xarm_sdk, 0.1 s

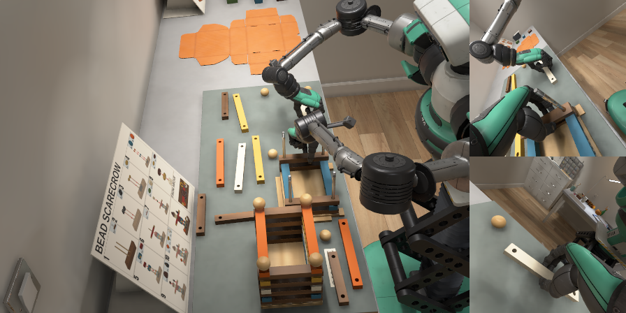R 382 -297 868, 0 -1 -100, -99 -14 0, 17, tips 15 30 124, 24 63 125, 6 62 125, -10 40 63, -19 35 59. L 407 -75 913, -1 1 -100, -5 100 1, 16, tips 14 -29 124, 25 -60 126, 6 -61 125, -10 -40 64, -19 -35 60. Base. Camera 553 983 1886, 5 -74 -67, -100 2 -10
right.set_servo_cartesian([381.6, -297.3, 868.3, 179.9, -0.6, -82.2])
right.set_gripper_position(149)
right.move_thumb(15.1, 30.4, 124.2)
right.move_index(24.0, 62.6, 125.3)
right.move_middle(5.8, 61.9, 125.5)
right.move_ring(-9.6, 39.7, 63.2)
right.move_little(-19.4, 35.4, 58.9)
left.set_servo_cartesian([407.1, -74.9, 912.5, 179.6, -0.8, -176.9])
left.set_gripper_position(143)
left.move_thumb(13.7, -29.3, 124.4)
left.move_index(24.8, -59.8, 125.7)
left.move_middle(6.1, -61.3, 125.1)
left.move_ring(-9.5, -40.4, 63.6)
left.move_little(-19.0, -34.8, 60.3)
base.move(0.0, 0.0, 0.0)

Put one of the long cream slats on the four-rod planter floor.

right.set_servo_cartesian([381.7, -297.3, 868.3, 179.9, -0.5, -82.2])
right.set_gripper_position(19)
right.move_thumb(16.9, 49.4, 118.1)
right.move_index(22.6, 54.8, 123.2)
right.move_middle(5.4, 51.2, 120.7)
right.move_ring(-9.8, 39.7, 62.8)
right.move_little(-18.8, 34.5, 60.5)
left.set_servo_cartesian([407.2, -75.0, 912.0, 179.6, -0.9, -176.9])
left.set_gripper_position(14)
left.move_thumb(16.8, -49.8, 117.5)
left.move_index(22.2, -49.0, 121.9)
left.move_middle(5.8, -52.8, 121.7)
left.move_ring(-9.6, -40.5, 63.6)
left.move_little(-18.9, -34.7, 60.0)
base.move(-0.1, 0.1, 0.0)
